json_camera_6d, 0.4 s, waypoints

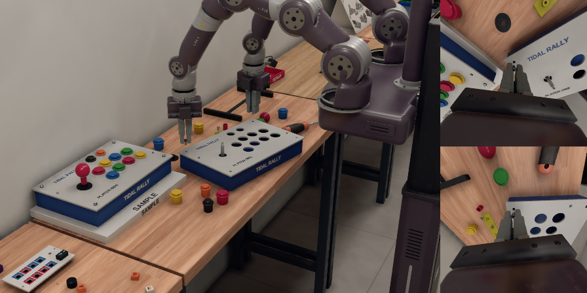R 105 -122 2019, 1 90 45, 82 25 -52, 8. L -100 -25 1827, 0 89 45, 100 -4 8, 8. Base. Camera 893, -1 -90 -44
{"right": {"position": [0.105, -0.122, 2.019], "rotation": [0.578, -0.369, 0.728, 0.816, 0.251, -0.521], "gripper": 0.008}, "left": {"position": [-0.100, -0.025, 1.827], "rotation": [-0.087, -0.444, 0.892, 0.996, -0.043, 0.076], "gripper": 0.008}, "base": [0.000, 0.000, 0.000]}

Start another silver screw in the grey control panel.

{"right": {"position": [0.105, -0.104, 2.028], "rotation": [0.571, -0.365, 0.735, 0.821, 0.252, -0.513], "gripper": 0.000}, "left": {"position": [-0.100, -0.009, 1.836], "rotation": [-0.083, -0.444, 0.892, 0.997, -0.042, 0.072], "gripper": 0.000}, "base": [0.000, 0.000, 0.000]}
